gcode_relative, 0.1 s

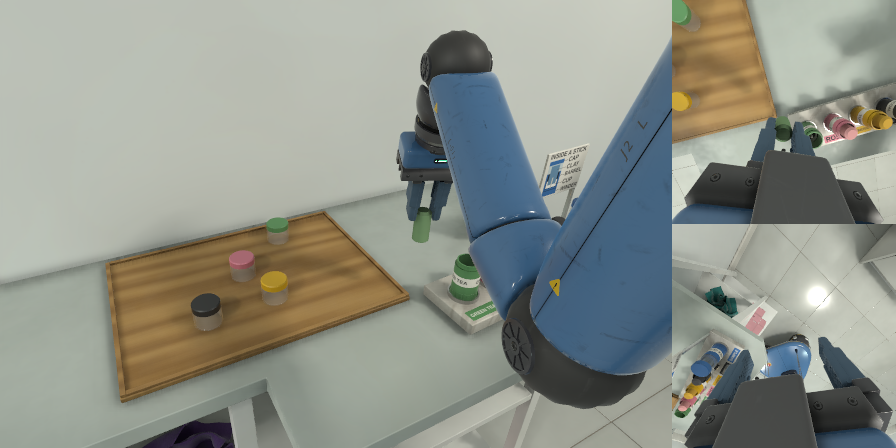R 637 -213 205, 0 0 -100, -17 -99 0, 94. L 485 307 162, 24 3 -97, 13 -99 0, 25. Base. Camera -103 397 475, 86 6 -51, 8 -100 1

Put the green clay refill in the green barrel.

T2 G91 G1 X-5.7 Y-19.0 Z2.7 A0.2 B0.1 C-2.3 S22.7
